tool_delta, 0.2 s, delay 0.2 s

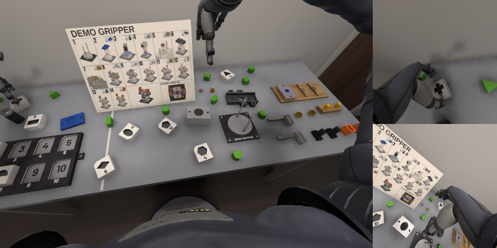R 50 219 387, 0 100 0, -15 0 99, 96, tips 15 -12 123, 21 106 124, 4 106 125, -13 107 122, -28 104 102. L -716 444 435, 1 100 -1, 71 -1 -71, 70, tips 15 -4 125, 24 -89 125, 7 -89 125, -10 -40 66, -21 -39 60. Base. Camera 504, 0 84 55, 100 0 0

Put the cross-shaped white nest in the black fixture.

R500499499 L489503509501500502501t500500500i500499500m500499500r500500499l500500500
